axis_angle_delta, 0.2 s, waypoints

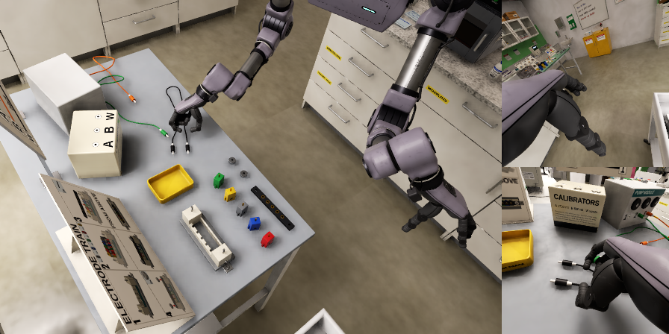R 377 -327 38, 38 25 -89, 45 -89 -5, 13, tips 15 27 108, 23 67 110, 5 44 74, -11 40 66, -27 37 59. L 513 423 324, 21 20 -96, 22 -96 -15, 96, tips 15 12 123, 26 -105 124, 5 -106 125, -16 -106 122, -40 -102 103. Base. Camera 1057 148 1012, -56 -18 -81, -47 87 13

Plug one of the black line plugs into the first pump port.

right position: 0.9 0.8 -0.4; rotation: 0.96 -0.25 -0.12 0.1; gripper: 1.4; thumb: -0.1 -0.1 0.0; middle: 0.0 0.0 0.0; ring: 0.0 0.0 0.0; little: 0.0 0.0 0.0
left position: 0.0 0.0 0.0
base: 0.0 0.0 0.0
